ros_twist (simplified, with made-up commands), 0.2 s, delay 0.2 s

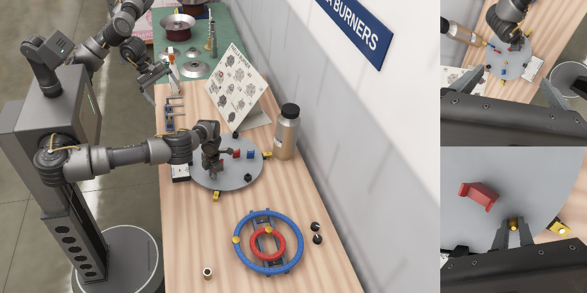R 577 -25 932, 0 0 -100, 40 -92 0, 19. L 419 88 1328, 45 -22 -87, -88 -25 -40, 110. Base. Camera 459 -1024 2138, 11 70 -71, 99 -16 -1

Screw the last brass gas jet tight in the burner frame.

right_twist: {linear: {x: 0.001, y: 0.000, z: -0.005}, angular: {x: 0.00, y: 0.01, z: -1.88}}
right_gripper: {position: 0.000}
left_twist: {linear: {x: 0.000, y: 0.000, z: 0.000}, angular: {x: 0.00, y: 0.00, z: 0.00}}
left_gripper: {position: 0.110}
cmd_vel: {linear: {x: 0.000, y: 0.000}, angular: {z: 0.00}}
